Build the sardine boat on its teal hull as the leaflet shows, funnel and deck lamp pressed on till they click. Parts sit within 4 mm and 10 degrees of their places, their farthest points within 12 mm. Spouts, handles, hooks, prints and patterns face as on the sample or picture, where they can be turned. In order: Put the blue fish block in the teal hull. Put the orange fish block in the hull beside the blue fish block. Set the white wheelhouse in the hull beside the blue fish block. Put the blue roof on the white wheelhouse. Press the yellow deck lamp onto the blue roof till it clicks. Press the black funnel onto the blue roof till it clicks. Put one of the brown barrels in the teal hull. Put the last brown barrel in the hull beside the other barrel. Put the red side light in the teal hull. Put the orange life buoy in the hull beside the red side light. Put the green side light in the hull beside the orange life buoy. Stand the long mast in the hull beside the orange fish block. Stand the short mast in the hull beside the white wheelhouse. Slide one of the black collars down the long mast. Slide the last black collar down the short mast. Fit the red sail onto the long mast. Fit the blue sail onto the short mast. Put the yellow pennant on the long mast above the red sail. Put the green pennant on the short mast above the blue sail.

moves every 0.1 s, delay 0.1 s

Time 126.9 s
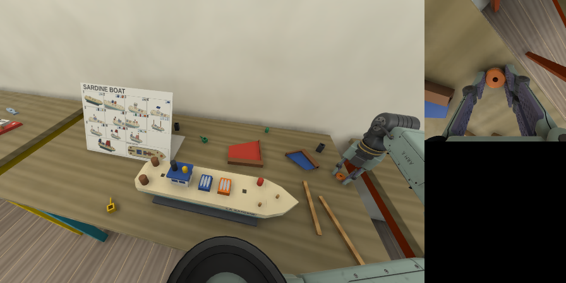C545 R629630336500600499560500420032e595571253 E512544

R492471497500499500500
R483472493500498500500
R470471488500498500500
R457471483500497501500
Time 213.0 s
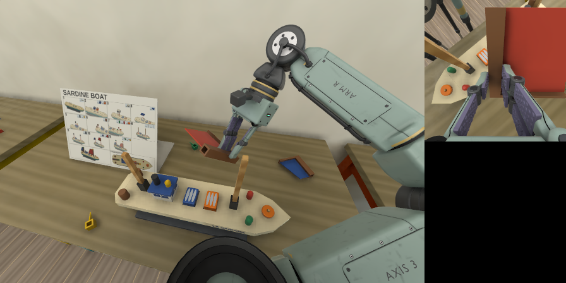C545 R513575319459586470440500580021e587556271 E512544

B514462499
B514463499
R500500500 B512466500
B510473500
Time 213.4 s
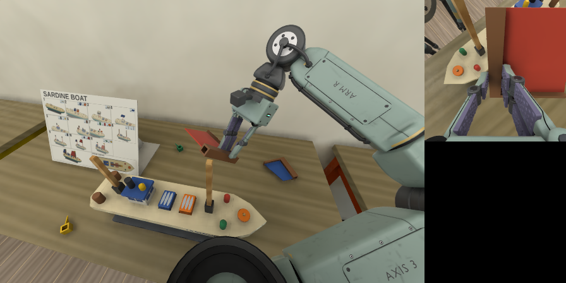C545 R513575319459586470440500580021e587556271 E512544

B507480500
B504488500
hold
hold
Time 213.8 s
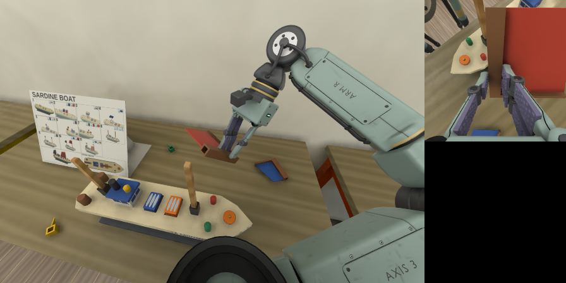C545 R513575319459586470440500580021e588556271 E512544

hold
hold
hold
hold
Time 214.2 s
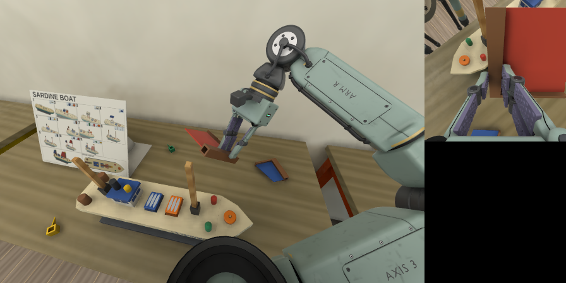C545 R513575319459586470440500580021e589556271 E512544

R498488498501500501500
R496475497502501502500
R493459494502502506500
R491448492499501511500e496487499
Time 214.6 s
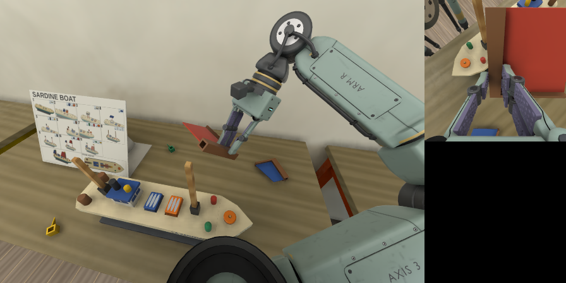C545 R512568318457586472441497581021e588555271 E512544

R489441490494500515500e494487504
R487439489489497518500e493491512
R486442488487493519500e492495520
R486447486487489518500e491498524
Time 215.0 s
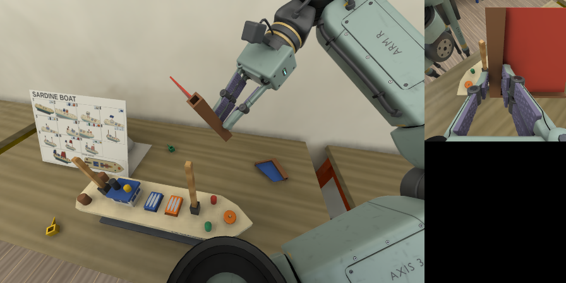C545 R507543314440571463441492580021e586549272 E512544

R485459485488487514500e490499525
R485473485491486510500
R483486483491482507500
R481495481490478506500
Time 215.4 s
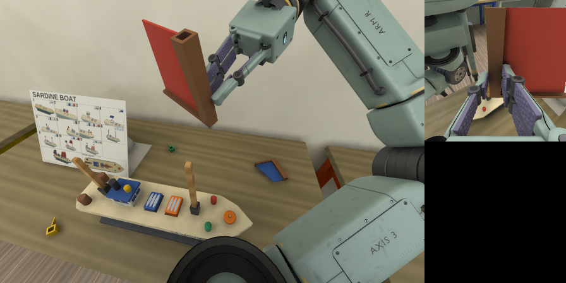C545 R501528307439553441428492569021e582549282 E512544

R478500478489474505500e481508538
R478503477489472504500e477507539
R482511481487473502500e477514538
R489520488485477501500e481524534
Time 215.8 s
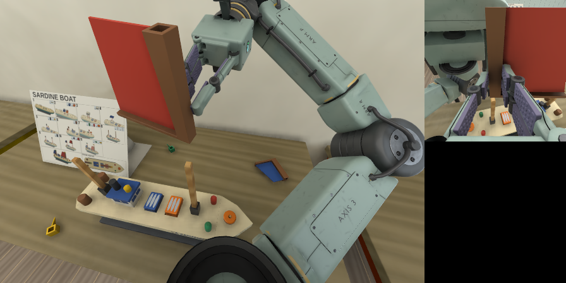C545 R492529298464538415407496537021e574552298 E512544

R495523495488485501500e490524521
R499521498493492500500
R500513499497497500500
hold
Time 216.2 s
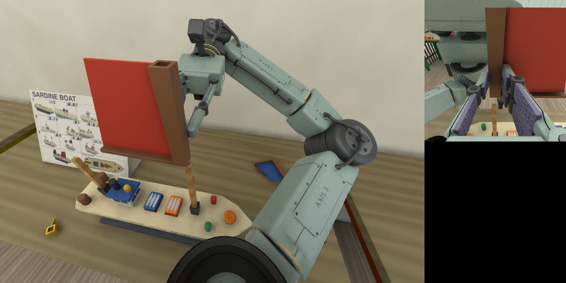C545 R490537295483524404402500518021e569561308 E512544

hold
hold
R502502504
R504504508
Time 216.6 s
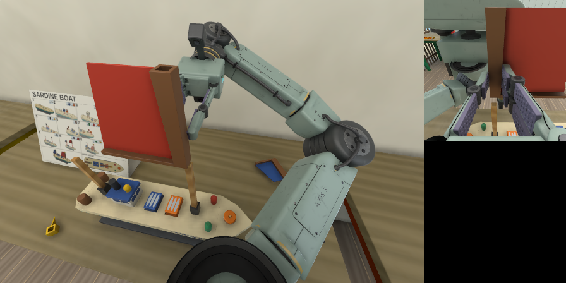C545 R490538296482524404402500518021e569562308 E512544

R504506509
R502506507
R501506504
R501507501
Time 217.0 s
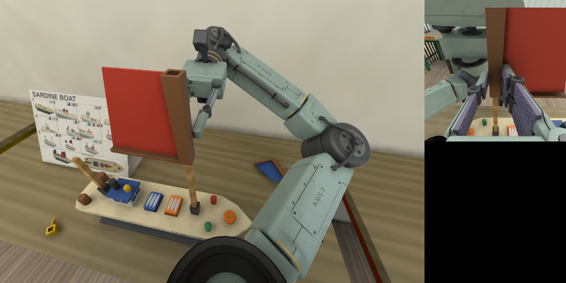C545 R491540299482524404402500518021e568564309 E512544

R500510500e503503498
R500510500
R500506500
hold
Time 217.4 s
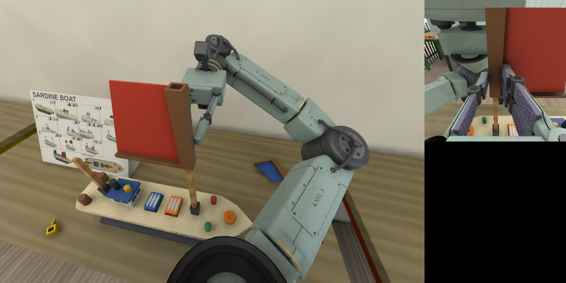C545 R491544299482524404402500518021e569566309 E512544

hold
hold
R500509500
R499520500
R498530501e504518499
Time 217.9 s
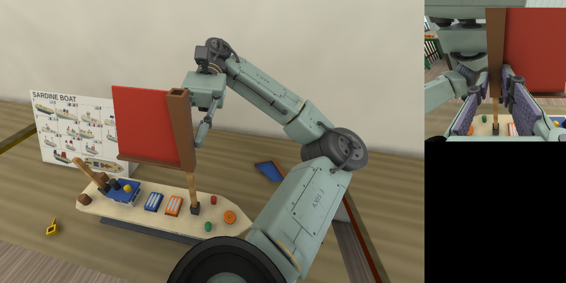C545 R491547299482524405402500518021e569567309 E512544

R498536501e504519498
R499540500
R500541500
R500541500
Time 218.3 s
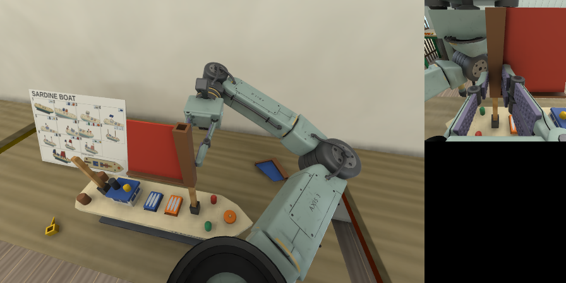C545 R491562299483523404402500518021e571575308 E512544

R500541500e504523495
R500540500e504520494
R500536500e501520496
R500529501
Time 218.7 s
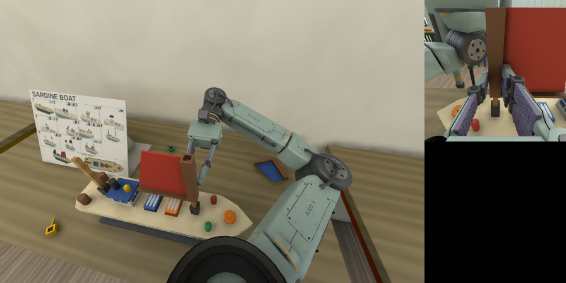C545 R491579299482523404402500518021e572587307 E512544

R500520501
R500511500
hold
hold
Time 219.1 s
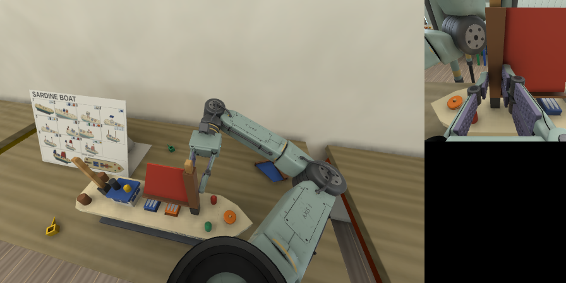C545 R491587299482524404402500518021e572594306 E512544

R500500500500500499511
hold
hold
hold
hold
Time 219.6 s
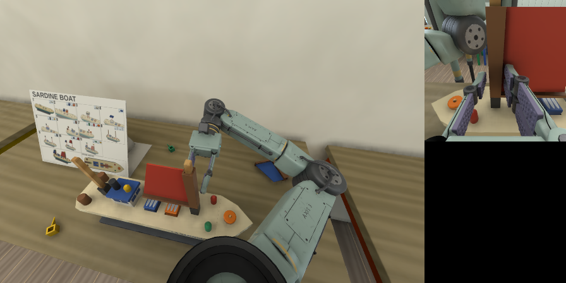C545 R491587299483524404402501518032e572593306 E512544

hold
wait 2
R502498510501501500500
R506496520501503500500
R515498525503510500500e509494490
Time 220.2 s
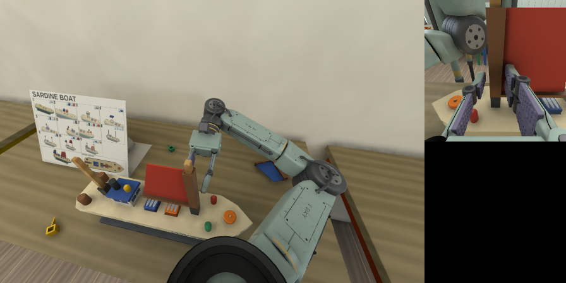C545 R491586301482524405402501519032e572593306 E512544

R523502525505517499503e521494475
R531505522507525497500e529495461
R534508520508529495500e532496451
R534509517508531494500e530498445
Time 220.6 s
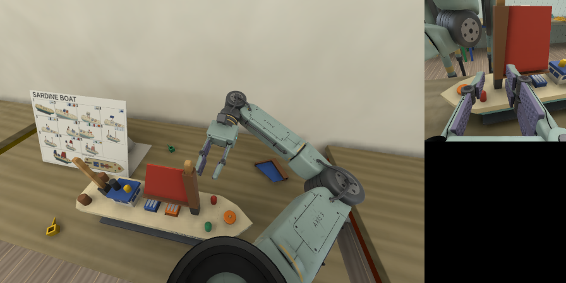C545 R500587311461531413409501541035e580591297 E512544

R533509515508532494500e527498441
R531509513507531493500e521497444
R529508512506531492503e517494443
R528508511505531491500
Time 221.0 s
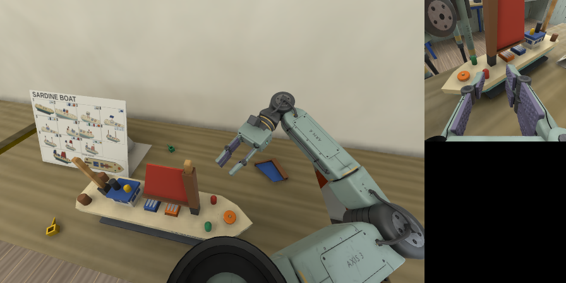C545 R514591318430544443437501578035e591590273 E512544

R529509510504532490504
R529509510503532490500
R529508510502532490500
R529508510501532490500e498488449
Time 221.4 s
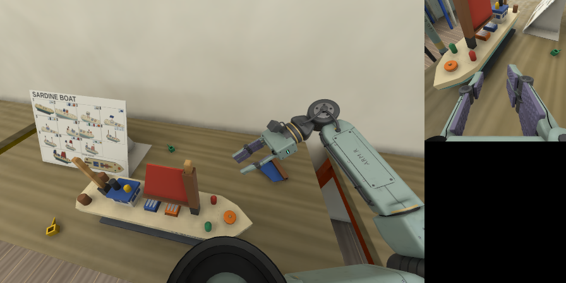C545 R526595323420557482479501598040e595588250 E512544

R529509510500532490500e496483451
R529509509499532490500
R530510509497532490500
R530509510496531491500
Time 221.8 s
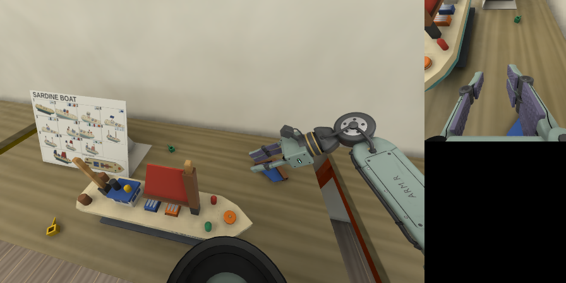C545 R538598327429568519526501597040e594581229 E512544

R531511510495531491500
R533512510494532492500
R534512510493532493500
R536515512492532493500
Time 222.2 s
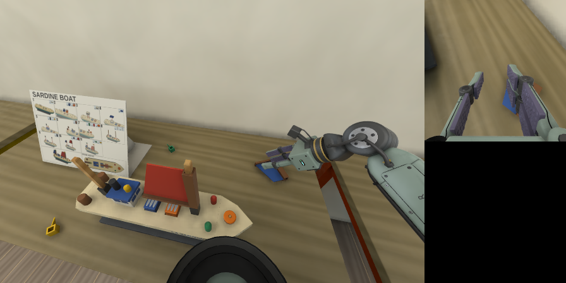C545 R552603331453578541566501575040e590570218 E512544

R536517513492531494500
R533520514493527495500
R527522515494522497500
R515523514496514498500e500481520
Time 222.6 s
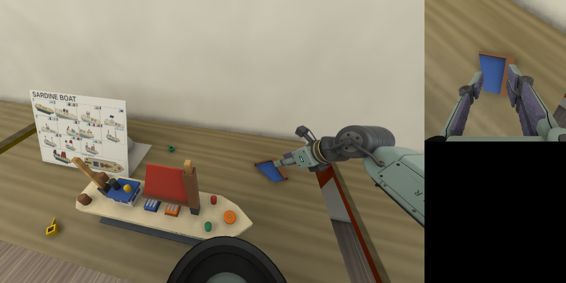C545 R566610337480586547592501539040e587555218 E512544

R505521512497507499500e502489517
R500512506499503499500e502497510
R500504502e501500503
hold
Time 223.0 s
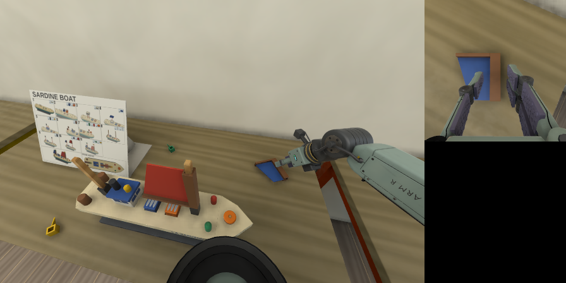C545 R570618341487588545597500526040e588551225 E512544

hold
R498508505
R497516509499499500500
R497520511
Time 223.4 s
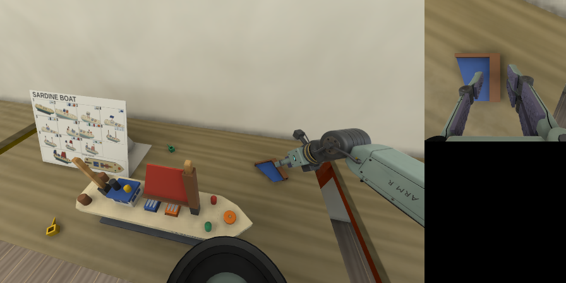C545 R570619342488588546597500526040e588551226 E512544

R498518509
R499511505
hold
R500500500
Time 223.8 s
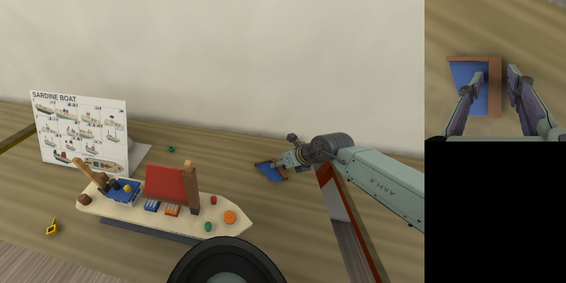C545 R569626346487589545596500527040e590553231 E512544

R500500500501500500460
hold
R500500500500500500500
hold
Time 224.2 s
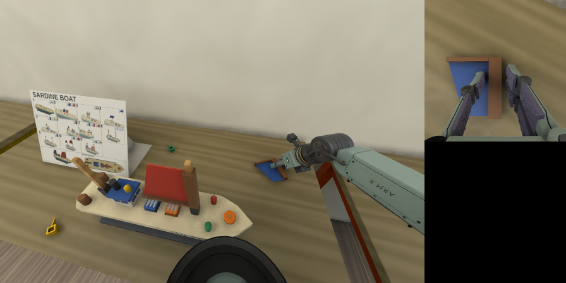C545 R569626346487588545596500527032e590554231 E512544

hold
hold
hold
hold
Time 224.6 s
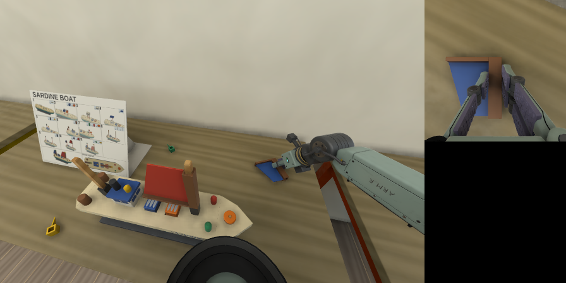C545 R569626346487588545596500527021e590554231 E512544

hold
hold
R500489500499501500500
R500479500497503500500
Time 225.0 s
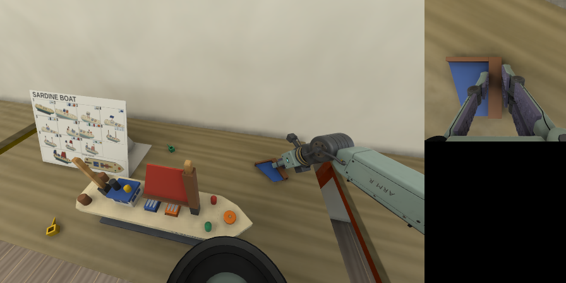C545 R569626346487588545596500526021e590553231 E512544

R501479500490510498500e498487516
R502486502483519497500e502493533
R502492504478523498500e505501546
R503494504477525500500e504506552
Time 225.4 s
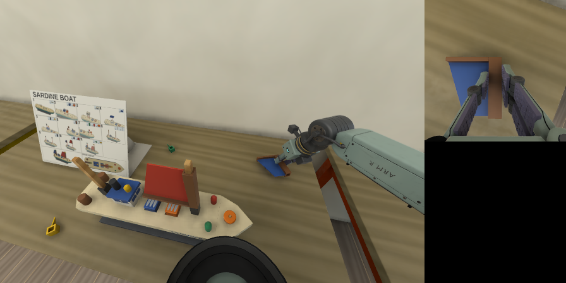C545 R570619346495594534599501512021e590549237 E512544

R502495504476526502500e498498554
R502496505476526504500e491487553
R501497505477525506500e489489550
R501498505478525508500e491500544
